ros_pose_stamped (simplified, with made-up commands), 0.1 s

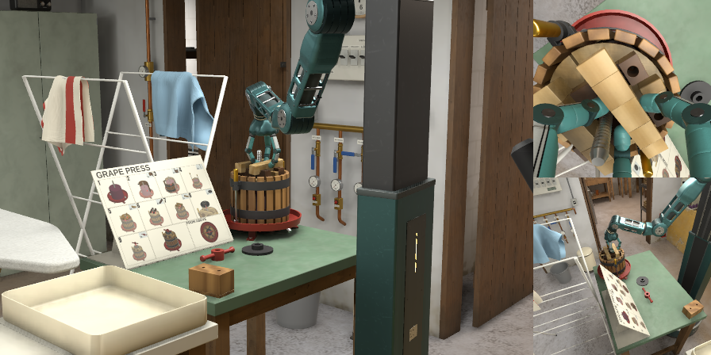R 490 -291 235, -1 0 -100, -35 94 0, 33, tips 0 -24 151, 26 15 152, -18 11 150. Base. Camera -900 1703 621, 56 -81 -18, -82 -57 0
pose: {position: {x: 0.4900, y: -0.2910, z: 0.2347}, orientation: {x: 0.180, y: -0.984, z: 0.000, w: 0.004}}
gripper: {position: 0.0332}
thumb: {thumb_x: 0.0000, thumb_y: -0.0237, thumb_z: 0.1508}
index: {index_x: 0.0259, index_y: 0.0150, index_z: 0.1521}
middle: {middle_x: -0.0183, middle_y: 0.0106, middle_z: 0.1499}
base: {forward: 0.0000, left: 0.0000, turn_left: 0.000}

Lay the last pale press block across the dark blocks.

pose: {position: {x: 0.4902, y: -0.2909, z: 0.2322}, orientation: {x: 0.179, y: -0.984, z: -0.001, w: 0.004}}
gripper: {position: 0.0473}
thumb: {thumb_x: 0.0000, thumb_y: -0.0327, thumb_z: 0.1528}
index: {index_x: 0.0279, index_y: 0.0160, index_z: 0.1531}
middle: {middle_x: -0.0283, middle_y: 0.0166, middle_z: 0.1529}
base: {forward: -0.0001, left: 0.0000, turn_left: 0.000}
